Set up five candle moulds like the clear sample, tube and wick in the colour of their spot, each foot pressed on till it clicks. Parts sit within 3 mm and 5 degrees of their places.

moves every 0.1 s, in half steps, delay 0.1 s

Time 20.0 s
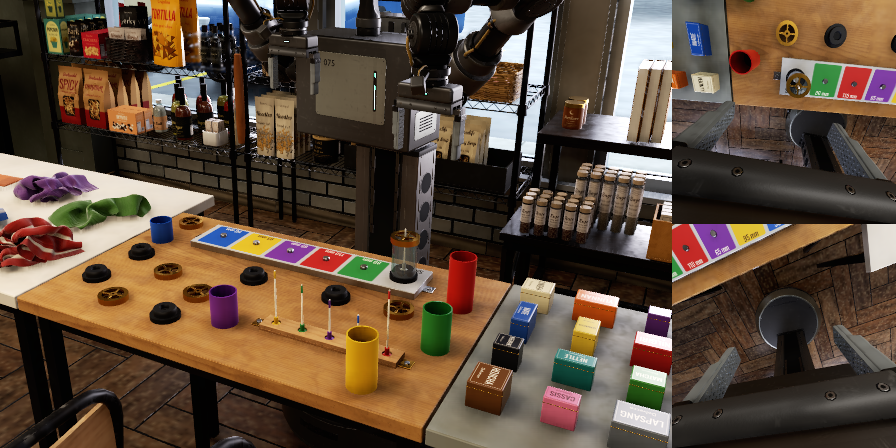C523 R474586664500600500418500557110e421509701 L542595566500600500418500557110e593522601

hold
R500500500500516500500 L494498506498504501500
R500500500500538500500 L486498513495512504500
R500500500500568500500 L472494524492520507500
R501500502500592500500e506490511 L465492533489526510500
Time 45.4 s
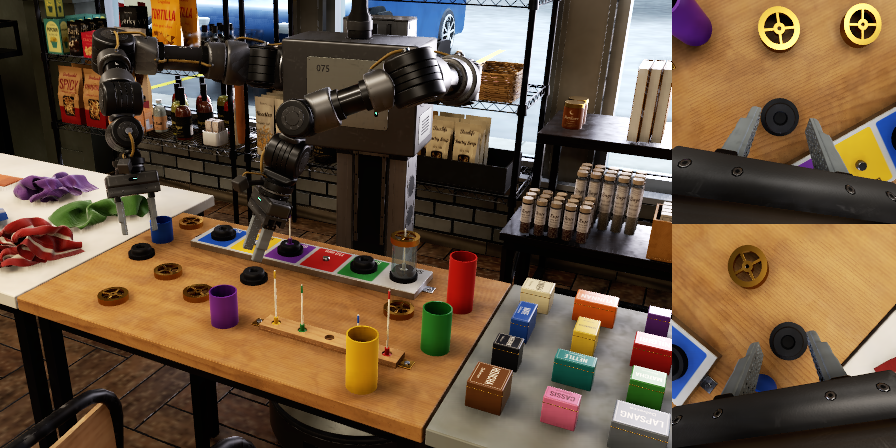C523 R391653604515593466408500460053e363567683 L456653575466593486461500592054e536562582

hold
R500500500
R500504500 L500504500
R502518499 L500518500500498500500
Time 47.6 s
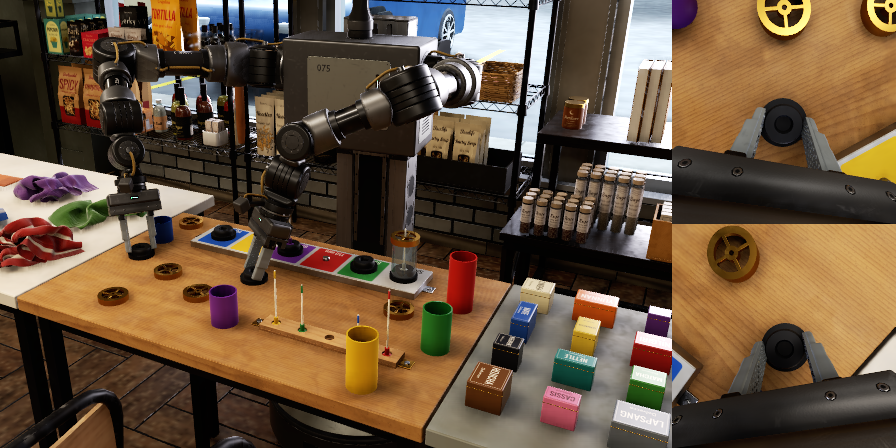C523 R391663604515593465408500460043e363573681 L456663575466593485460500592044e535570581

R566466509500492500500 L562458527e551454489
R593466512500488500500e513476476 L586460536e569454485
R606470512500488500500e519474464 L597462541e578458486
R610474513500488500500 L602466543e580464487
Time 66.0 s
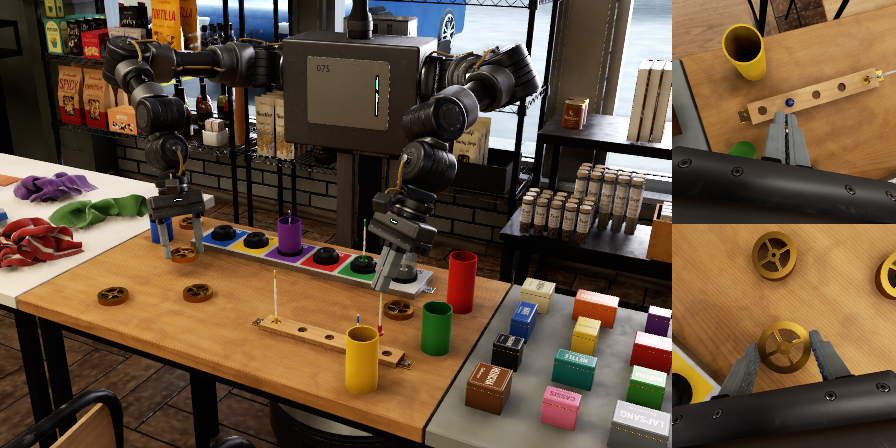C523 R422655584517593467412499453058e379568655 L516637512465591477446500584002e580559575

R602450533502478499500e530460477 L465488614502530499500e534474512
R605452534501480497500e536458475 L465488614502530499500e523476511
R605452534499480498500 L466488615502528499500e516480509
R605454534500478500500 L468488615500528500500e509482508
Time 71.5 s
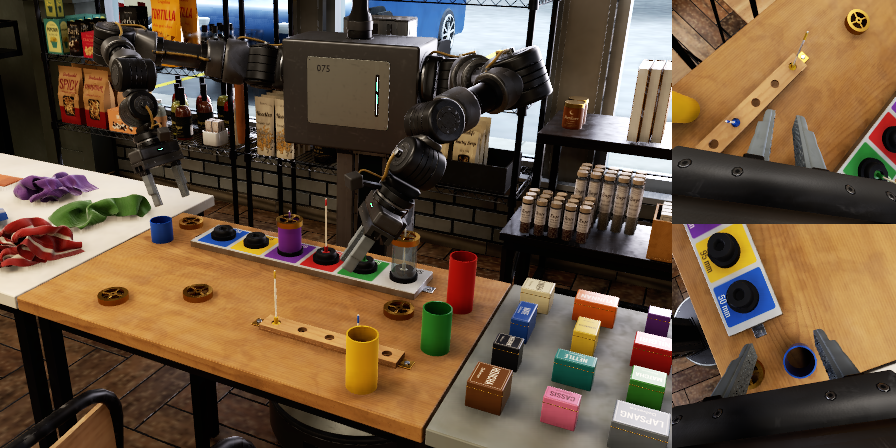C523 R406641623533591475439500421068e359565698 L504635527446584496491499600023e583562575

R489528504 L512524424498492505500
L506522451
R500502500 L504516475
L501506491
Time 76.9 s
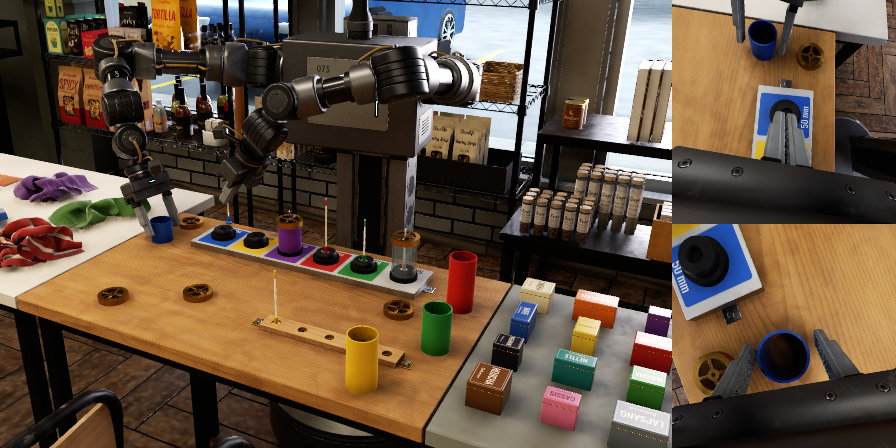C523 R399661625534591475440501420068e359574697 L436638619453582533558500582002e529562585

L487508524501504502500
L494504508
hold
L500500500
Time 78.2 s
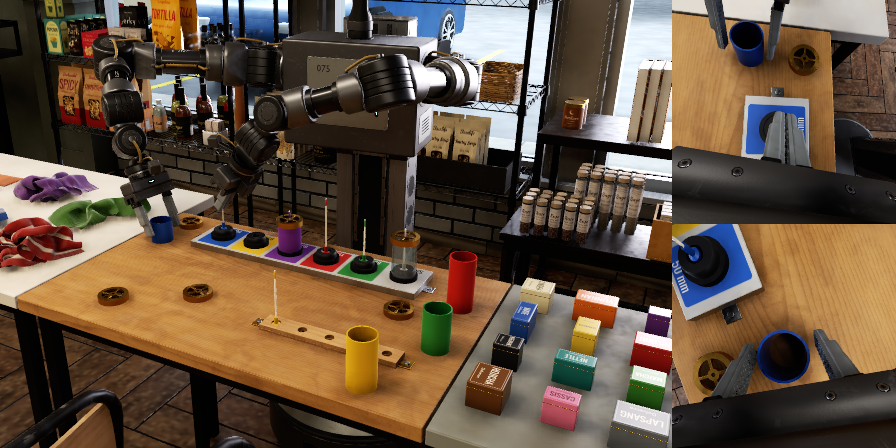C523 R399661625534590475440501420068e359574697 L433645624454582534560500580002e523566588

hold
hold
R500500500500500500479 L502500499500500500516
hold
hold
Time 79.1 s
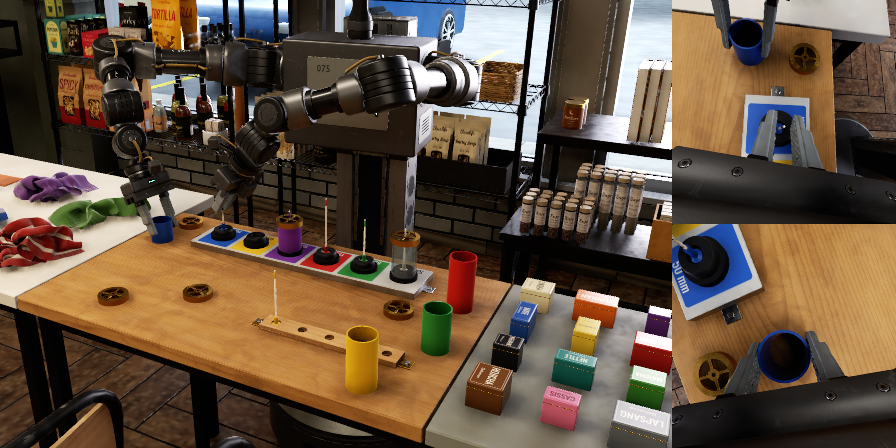C523 R399660625534590475440501420050e359574697 L433645624454582534560500580018e523567588

R509442501501488502500 L518464483499494498500
R519418500500482500500 L536468464497486497540
R541406496500476500500e510448486 L557476438496480495540e561468475
R564412495500474500500e516446471 L572486420496476495540e575470472
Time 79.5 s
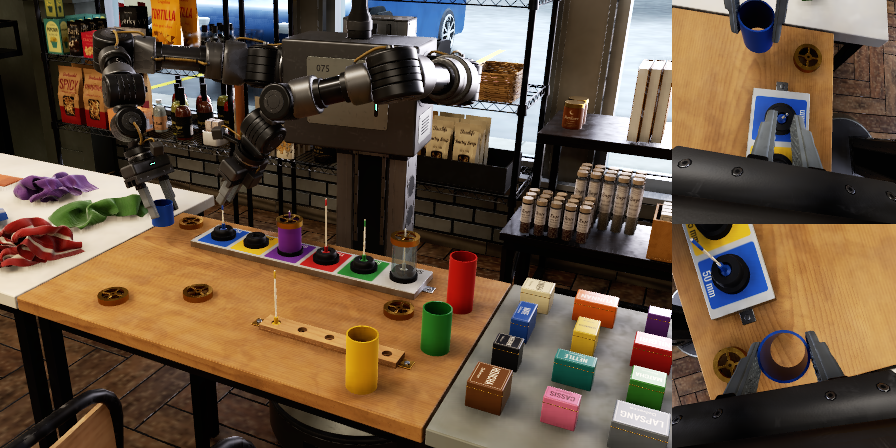C523 R402648625536590477448499415050e359569698 L437639619453583530555500584018e528562586

R586432492502472499500e520452453 L581494411497472492540
R600452491502472499500e525462438 L585500409497470492532
R609470490500472500500e530470428 L583502410497470492500
R608482488500474500500e532478426 L583502408497470492500
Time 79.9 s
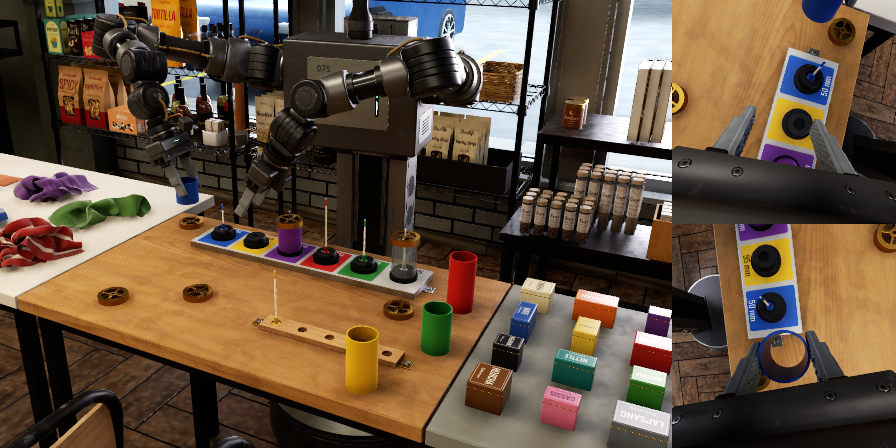C523 R420635623539591485465500406050e363559689 L454638601452586519537500593068e543557580

R588500493499478498500e530490435 L583500410497472492500
R564518495499482498500 L583500410497472492500
R534546499499484498500 L584500412499472492500
R511566501500484500500 L582502413499470492500
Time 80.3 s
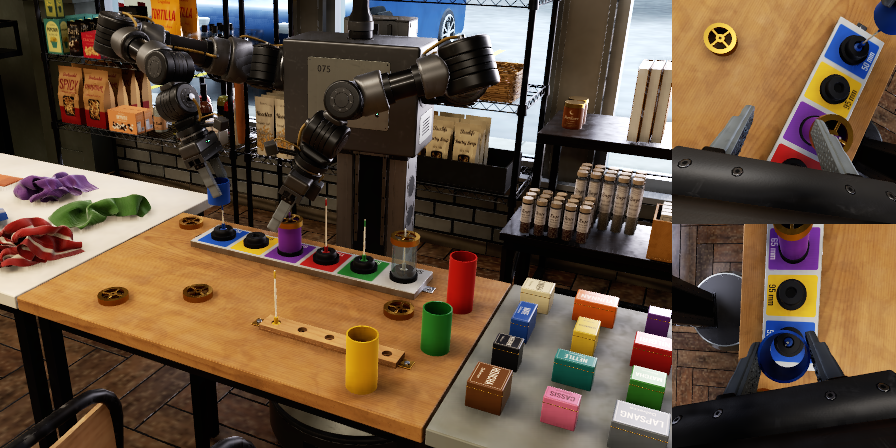C523 R436636622541591491480500402050e369556676 L471638582453588508517500598068e560555577

R501562502500486500500 L583502410499470490500e563490499
R500542500500492500500 L582502413499472490500e556490502
R498520501500496500500 L584500412499472492500e554492503
L586500411499470492500
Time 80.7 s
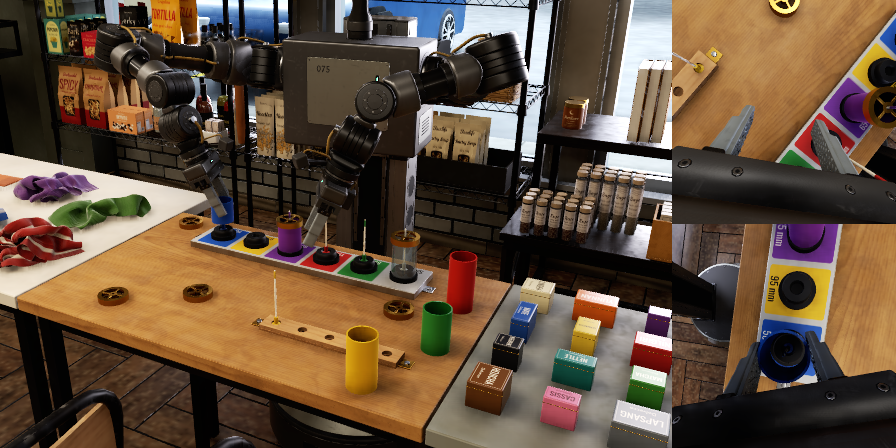C523 R437647622542591495488500401050e370563671 L488638564458591499497500600068e573554576

R501500502 L586500411501470491500
L586500411501470491500
R500500500 L584500412502472493500e534498505
L585500414502472493500
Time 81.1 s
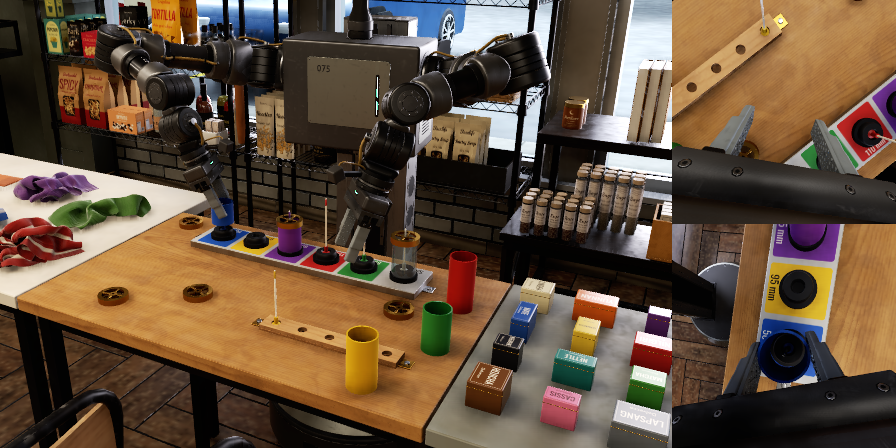C523 R437647622542591495488500401050e370563671 L505638546465593491476500597068e583555577

L585500414502470493500
L585500414501470491500
L586502413501470491500
L583504414502472493500e492504496
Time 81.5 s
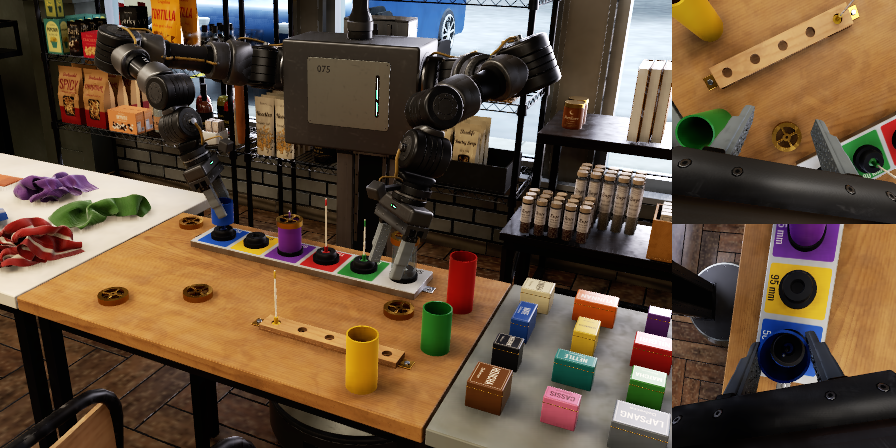C523 R437647622542591495488500401050e370564671 L523638528472595486456500590068e588555578

L580506418504474492500e485514494
L571508425502476495500e482528489
L552514448502482495500e482526491
L533514467501488497500
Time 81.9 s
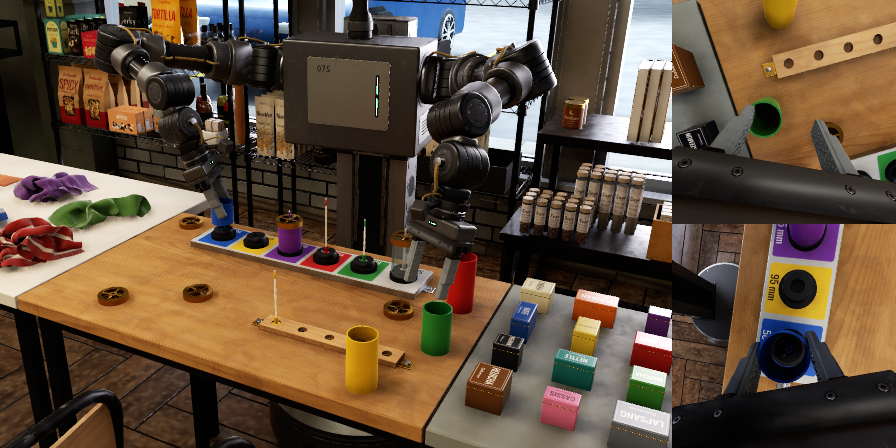C523 R437647622542591495488500401050e370563671 L539640512478596484441500581068e586558576

L514510485
hold
L500500500
hold
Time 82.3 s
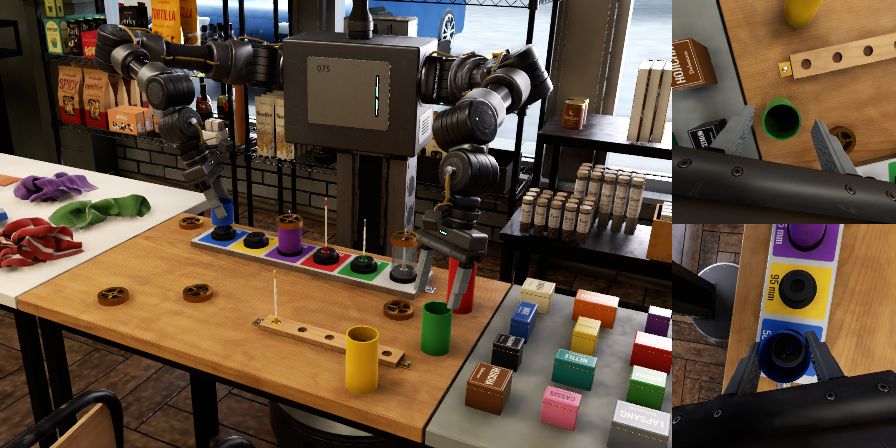C523 R437647622542591495488500401050e370563671 L541642509479597484438500579068e584561575

hold
R500512500 L500526500
R501522502 L500554500
R500528500 L502574499
R499524498 L502572499499498498500
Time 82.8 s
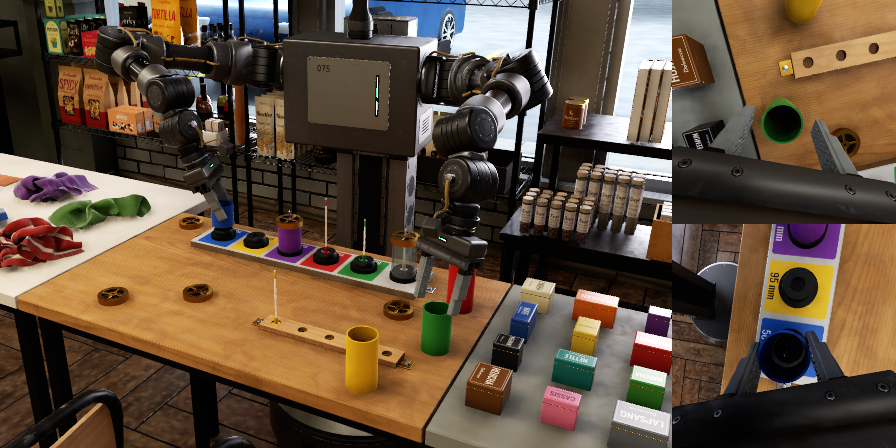C523 R437650622542591495489500401050e370565670 L542647509479597484438500579068e584564575

R500520500 L500554500
R501516502 L499530503500500500500
R501510502 L500510500
hold
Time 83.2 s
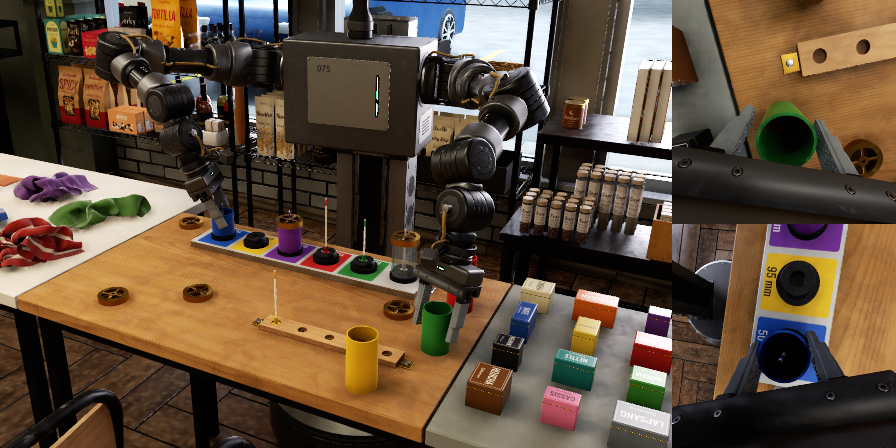C523 R437654622542591495488500401050e370568669 L542658509480597484438500578068e583571574

hold
hold
R500502500500500500516 L501500502500500500479
hold
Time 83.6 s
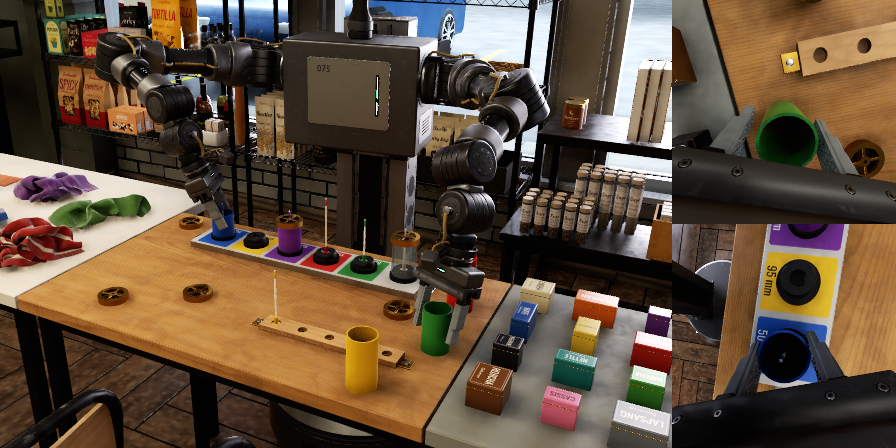C523 R437654622542591495489500401050e370568669 L542658509480597484438500578068e583572574

hold
hold
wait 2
R500496500 L498496501500500500495
R500486500 L499488503
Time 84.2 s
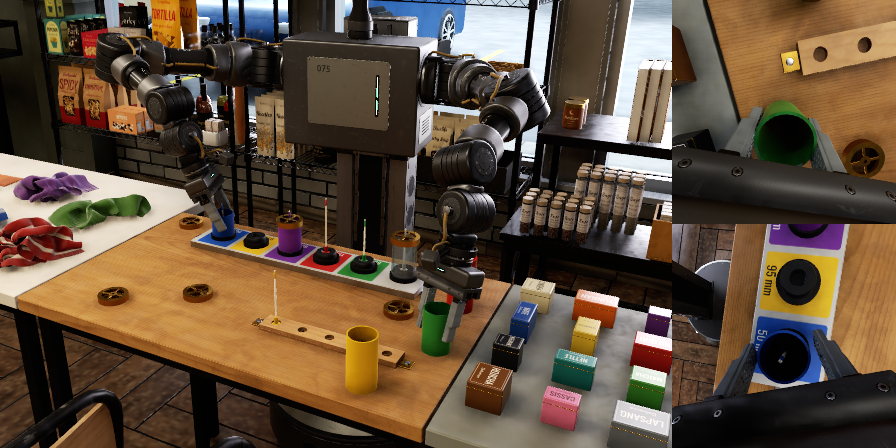C523 R437655622542591495489500401066e370568669 L542658509480597484438500578051e583572574

R500472500 L495474510500502500500
R501448502 L486460532500506500500
R499430504e501452516 L475450557498510501500e538454512
R488440515 L470446578500514500500e544450517
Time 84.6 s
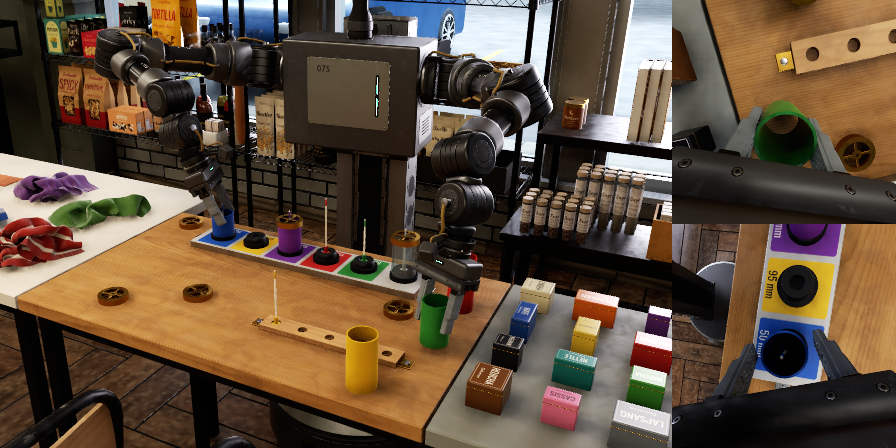C523 R437649622542591495488500401066e369565671 L540654512480597484439500579051e586568574

R474466528499500503508 L467446590500516500500e539456516
R451498549 L462448593502516499500e534456518
R434520565501500504500 L460450594502516499500
R426536574501500504500 L460450594502516499500
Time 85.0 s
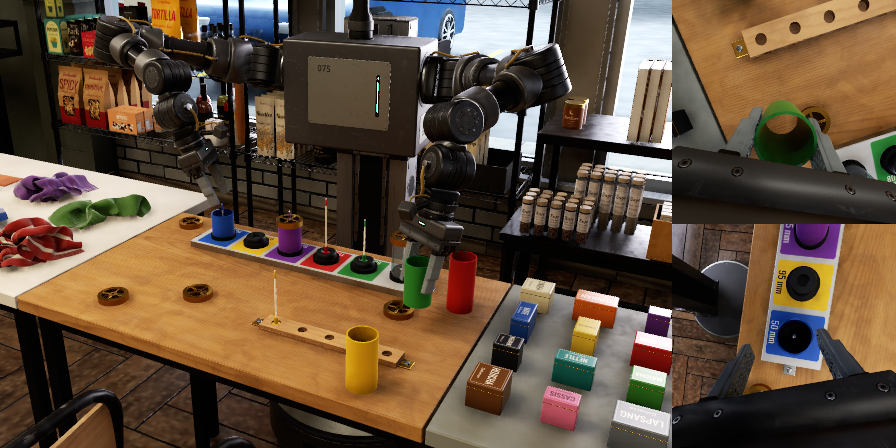C523 R433641626541591495489499401074e367560679 L535645527478596485447501584051e594559578

R426540574501500504500 L460448594500516500500
R433542570501500504500 L462450593503516501500
R441540561501500504500 L462452593503516501500
R458536544501500504500e488516546 L463452595502516499500e492458513
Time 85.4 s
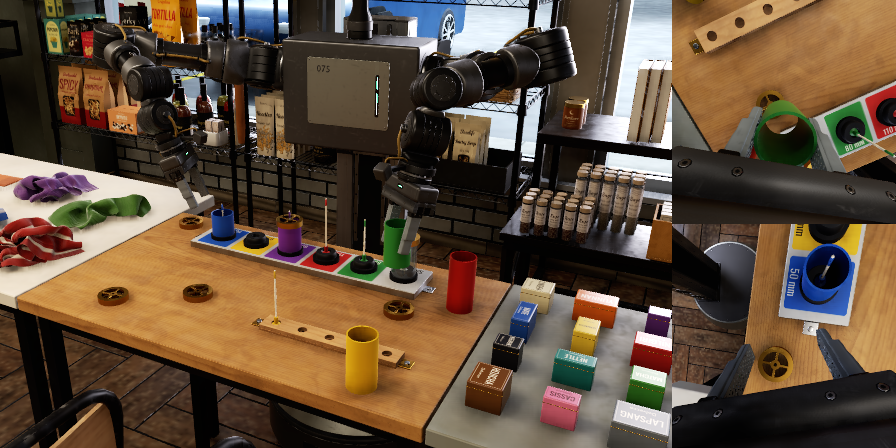C523 R417649642539592495488500401074e360566696 L526633548477596488457501590051e597552581

R475528526 L461454596502516499500
R491514510 L460458594502516499500
L462468591502516499500
L468488579500514500500
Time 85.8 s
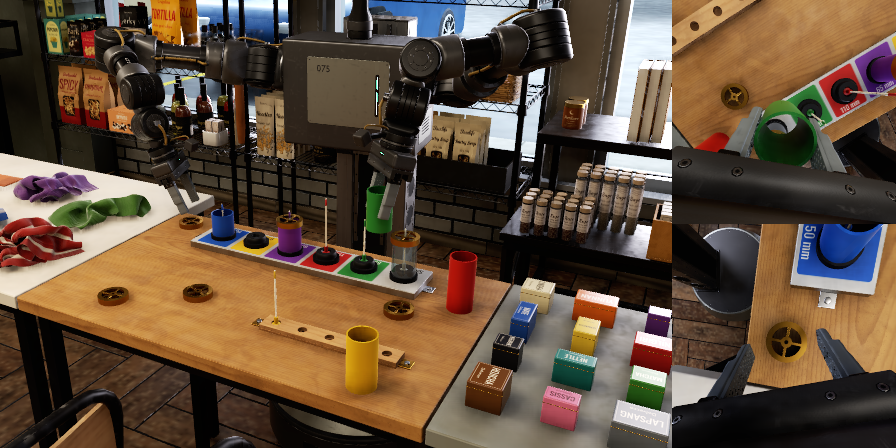C523 R411655648538593496488500401074e358569703 L518624567476597491468501595051e594544583

L473510564501512502500
L484546539503512501500
L493574515502512499500e482542479
L499590503502512499500e486552477
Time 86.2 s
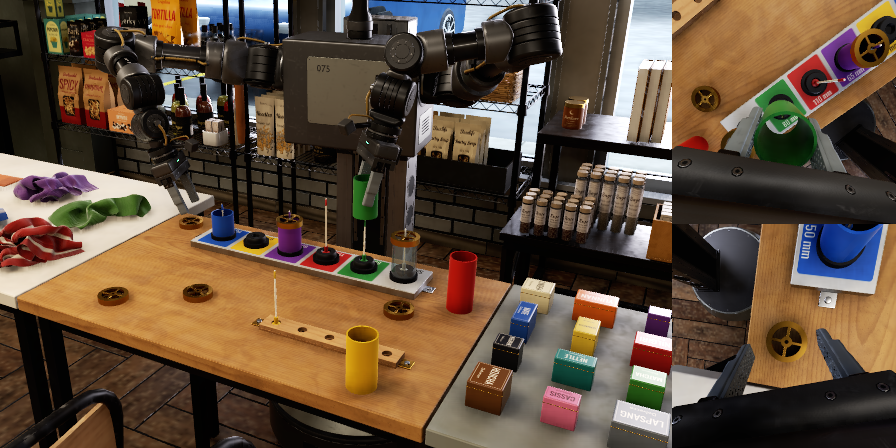C523 R411655648537593496488500401074e358569703 L513624580475597493476501597051e590544582

L500588500500512500500e490554478
L501568502e494546483
L501542502498504501500e499528490
L500520500
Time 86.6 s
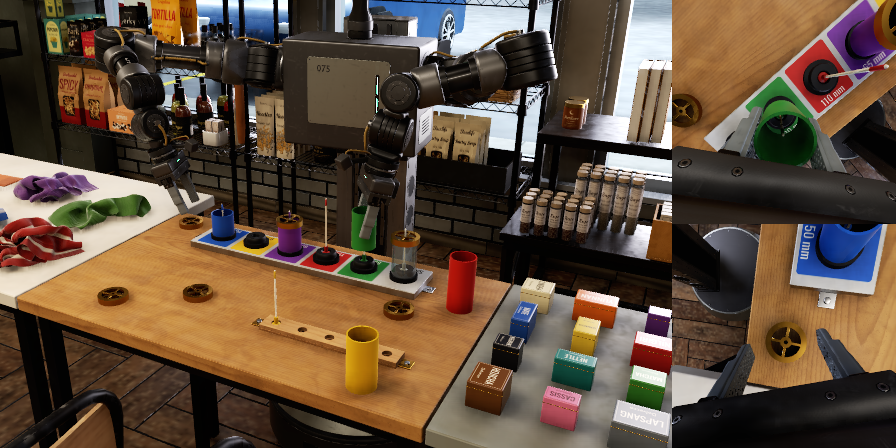C523 R411655648537593496488500401074e358569703 L512643581475597496484500599051e587554578

L500506500500502500500
hold
R500500500
hold
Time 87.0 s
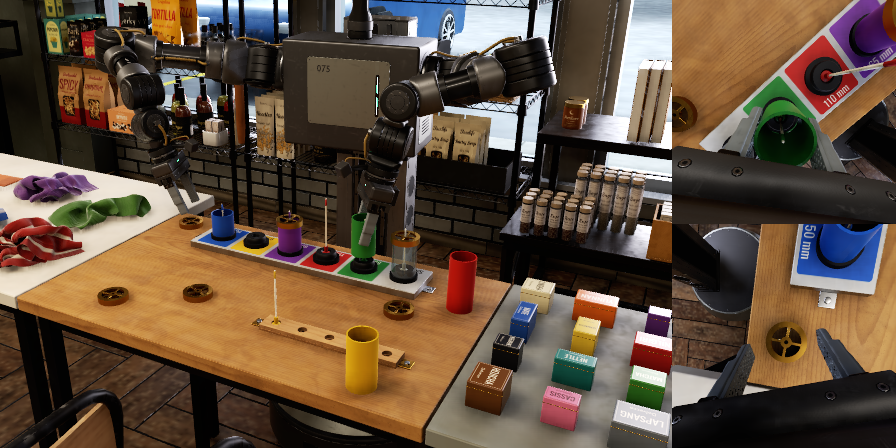C523 R411655648537593496488500401074e358569703 L512646581475597496485500599051e587556577

R500510500 L502504499
R500526500 L504516501
R500538500 L504524501
R500544500 L502524499
R500538500 L500522500
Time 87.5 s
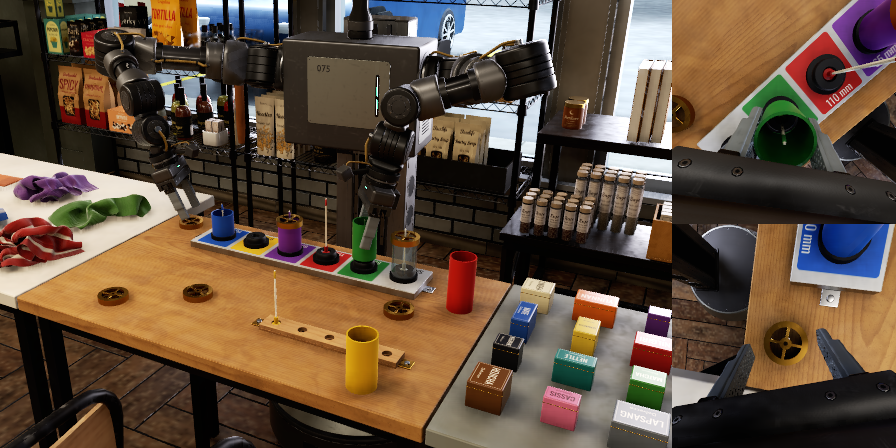C523 R411659648537593496488500401074e358571702 L513648581475597496485500599051e587558577

R501526502 L498518501
R501514502 L501514502
hold
hold
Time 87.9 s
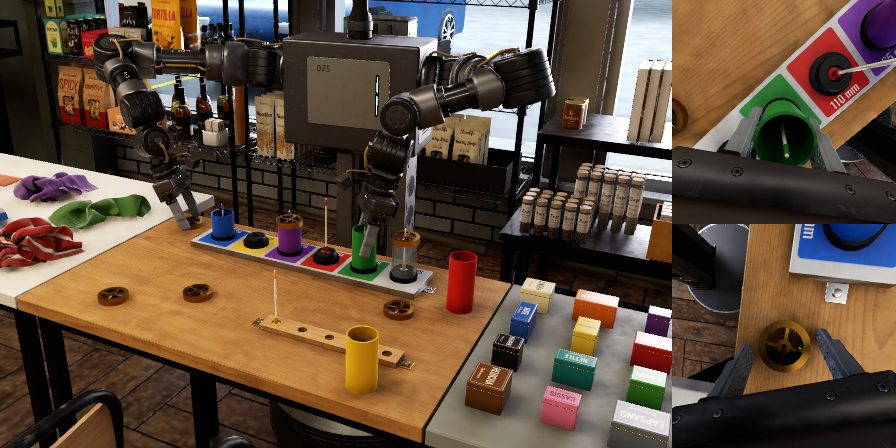C523 R411665648537593496488500401074e358574701 L513652581475597496485500599051e586561576

L500502500
hold
R500500500500500500478 L500502500500500500515
hold
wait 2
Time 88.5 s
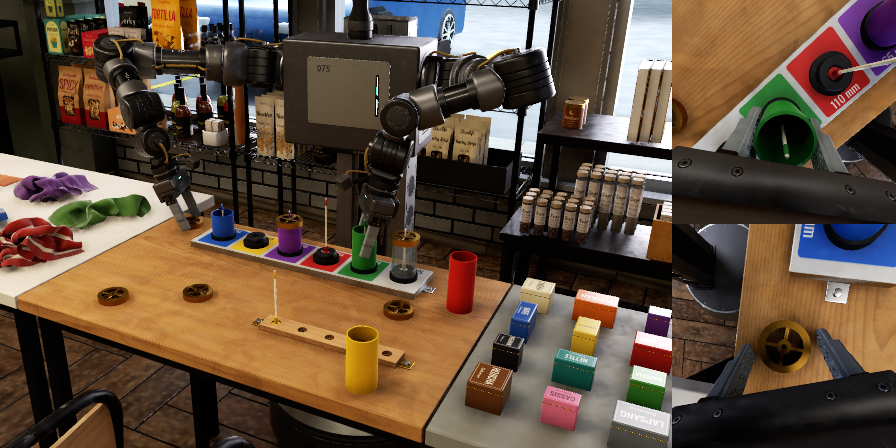C523 R411665648537593496488500401069e358574700 L513652581475597496485500599060e586561576

hold
hold
R500496500500500500492 L500498500
R501486497 L500486500
R506470494 L500470500
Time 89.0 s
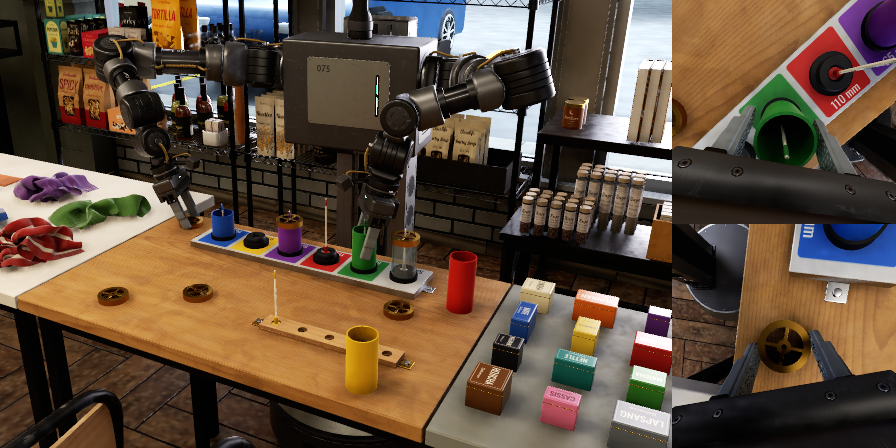C523 R411665648537593496488500401059e358574701 L513652581475597496485500599066e586561576

R522450478499498503500 L500440500
R539432459501496502500e513456453 L503418501e513440519
R553424444500496500500e521446433 L506410498e519436523
R559424437500496500500 L512416492501500502503e527446524
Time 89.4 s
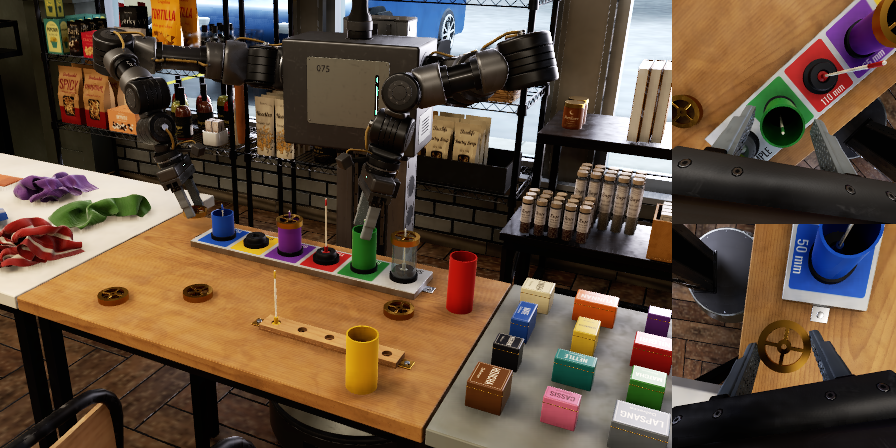C523 R416654642537593496490500401059e359569696 L513639581474597496485500599066e588554578

R562426434500496500500 L529434475499500504500
R562430434500496500500 L553454456498500507500
R559444437499496498500 L573478443499500509500
R553462444499496498500 L585494433499500511500
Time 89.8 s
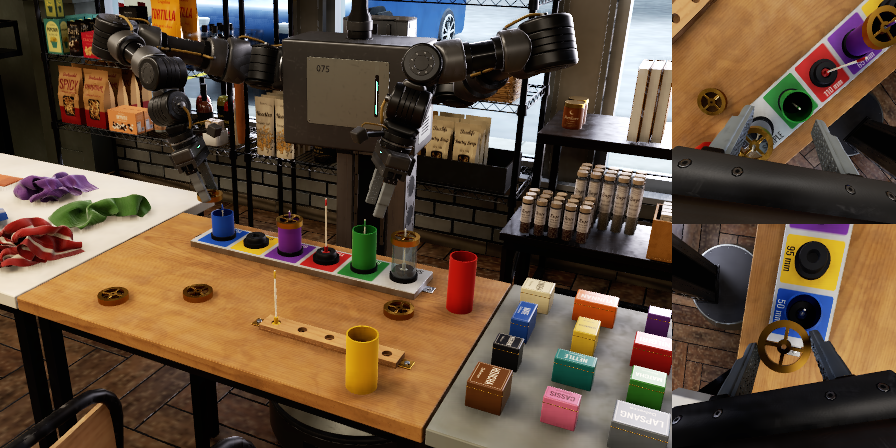C523 R428639629536593497493500400059e366558681 L520627575471596495485501599069e598547583

R536490462 L588506430499500509500e595532529
R519512481500498500500 L588512430499500509500e580530530
R504516494 L585514433499500509500
L585516435499500509500
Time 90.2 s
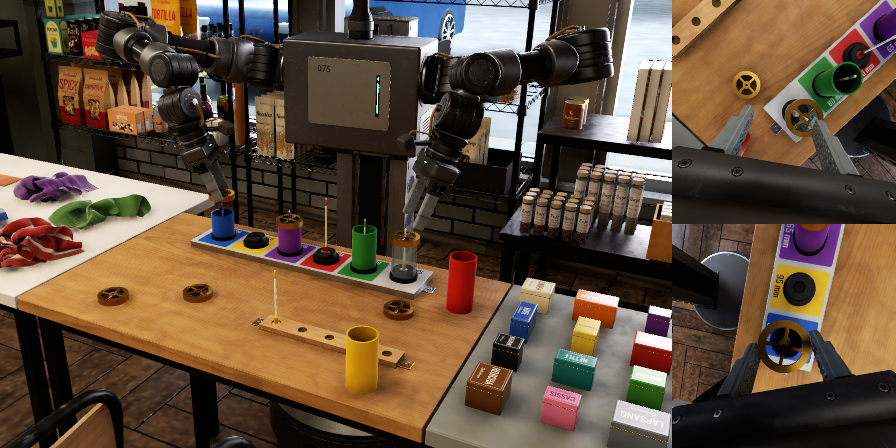C523 R435638622537593498495500400059e371556671 L538628560464593495486500599069e617553589

L582520436498500507500
L573522443498500507500
L553522458498500505500
L530518477
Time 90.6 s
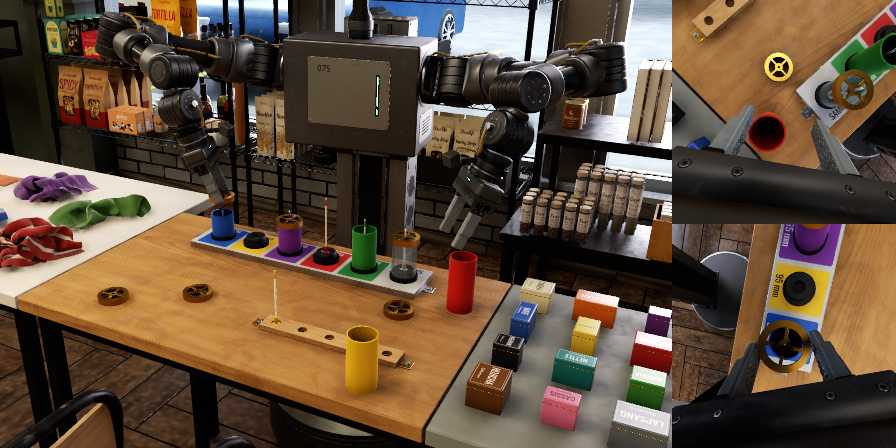C523 R435638622537593498495500400059e371556671 L554632548459591495486499599069e628560593

L511510490
L503504497500498500500
hold
hold
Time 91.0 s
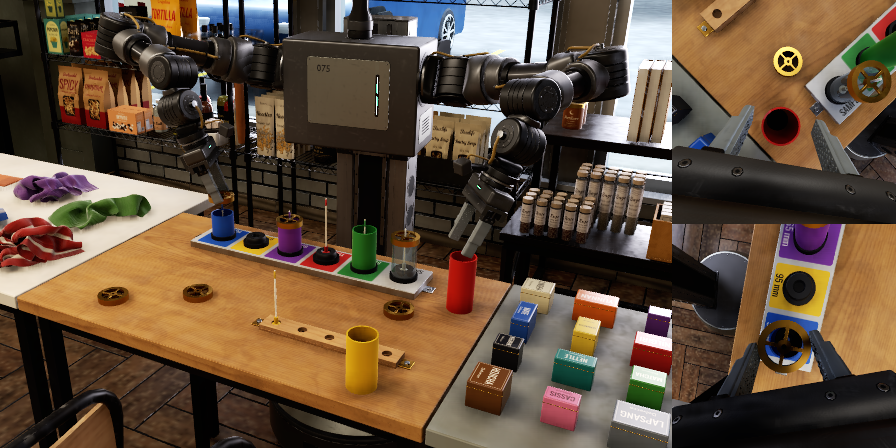C523 R435638622537593498495500400059e371556671 L557634546458591494485500599069e630562594

hold
R498514501 L498528501
R498530501 L496560501e496518493
R500538500 L497580499
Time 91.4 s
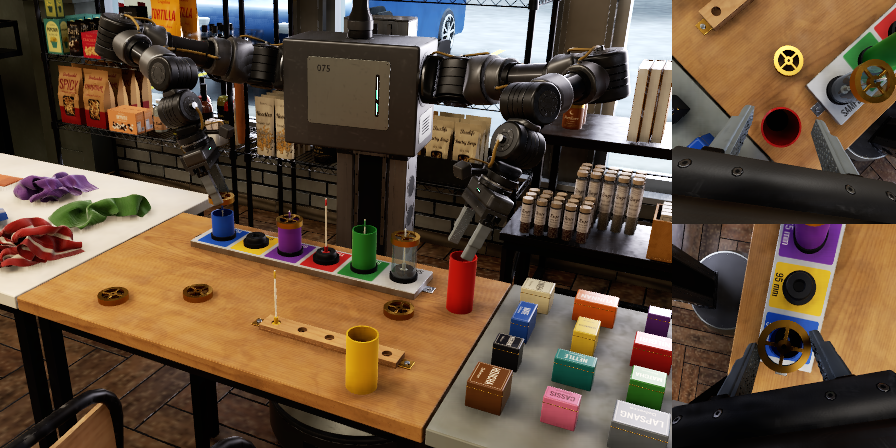C523 R435640622537593498495500400059e371557671 L557638546458591494485500599069e630563594

R502536499e499518492 L499578498
R500528500e500510494 L500558500
R501520502 L501532502
R501514502 L500512500
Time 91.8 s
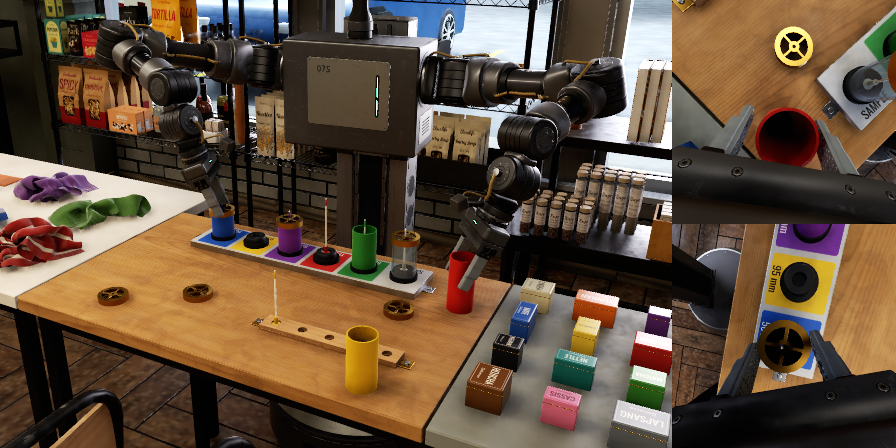C523 R435647622537593498495500400059e371561669 L557652546458591494485500599069e628568592

R498510501
L500500500
R500502500
hold
hold
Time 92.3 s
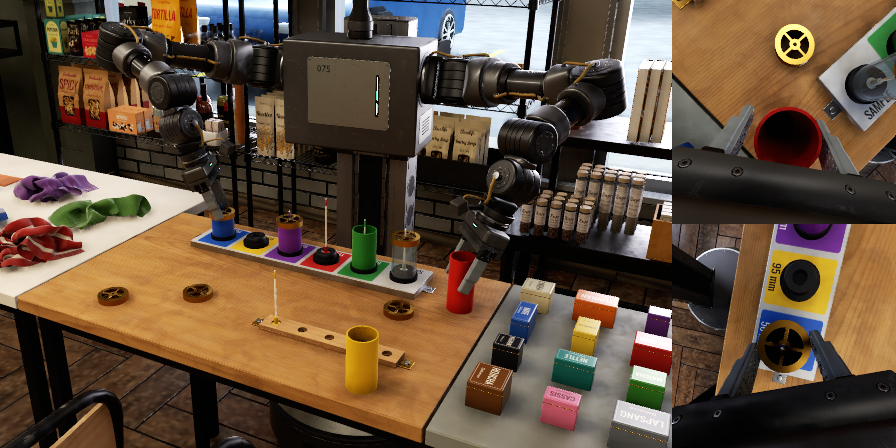C523 R435648622537593498495500400059e371562669 L557653546458591494485500599069e628569592

R500502500500500500515 L500500500500500500478
hold
hold
hold
hold
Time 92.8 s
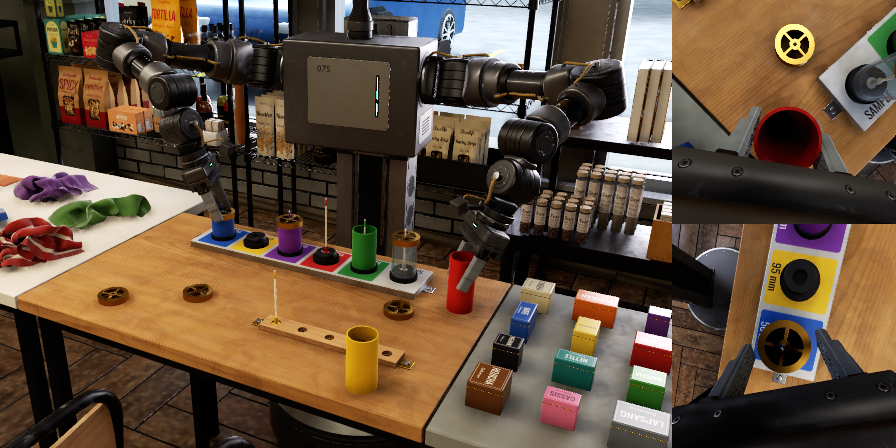C523 R435649622537593498495500400072e371562668 L557653546458591494485500599053e628569592

hold
R500492500 L500492500500500500495
R500478500 L497478499
R499458498500504500500 L487458487
R500440494500510500500 L470442474
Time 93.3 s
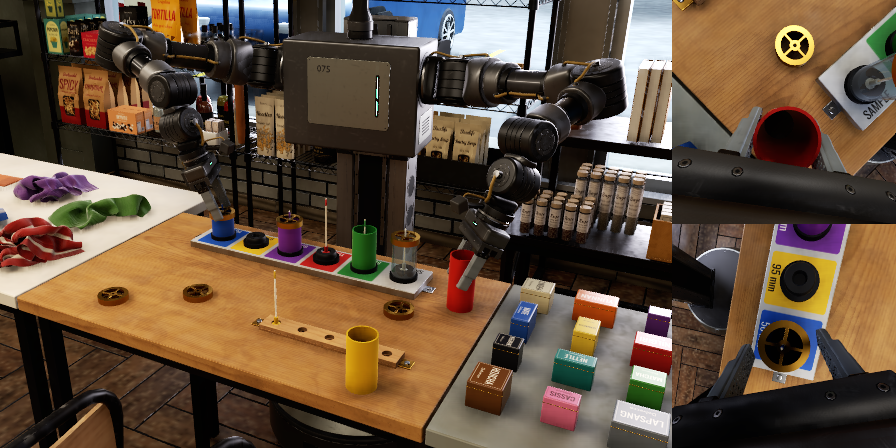C523 R435647622537593498495500400073e371561669 L557651546458591494485500599051e628569592

R500442475500520500500 L455430461
R496460446500530500500 L441426451
R497482423500536500500e518490473 L430428463
R495502413500538500500e524500460 L420434489
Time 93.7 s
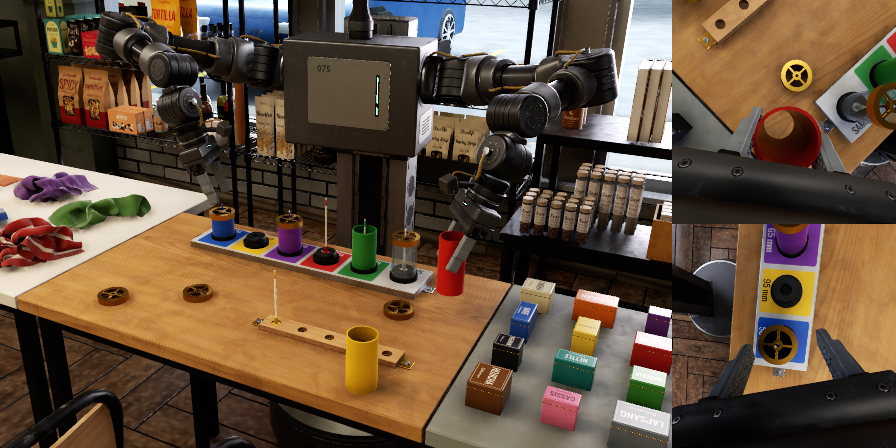C523 R435636617536593493481500402073e372556670 L548638538458591494485500599051e620562587

R497514410500540500500e525510455 L419440524
R495520413500542500500e525518455 L420446551
R495524413498542501500e527522455 L423456571
R495526411498542501500e531522454 L426464580
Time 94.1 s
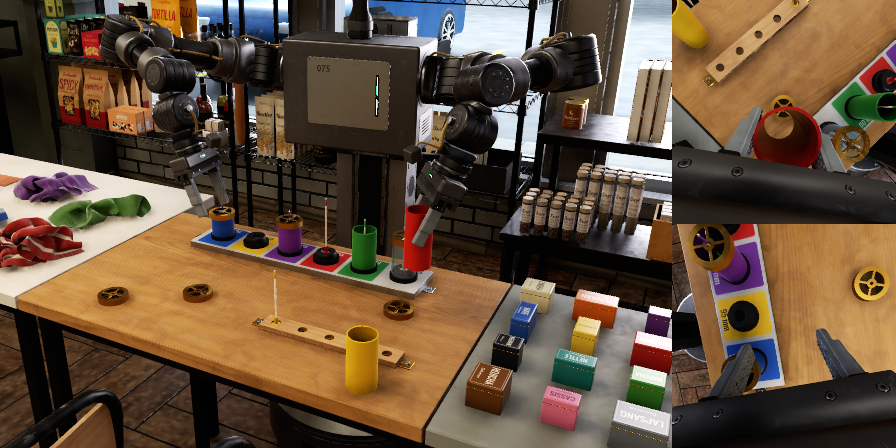C523 R434638601534593485458500409073e378557660 L534627539458591494485500599051e610555584

R495528411498540501500 L430470585e477472500
R493528413498540501500 L433472587e468470498
R494530415498540501500 L433472589e463470498
R494530415498542501500 L432472591e454470497
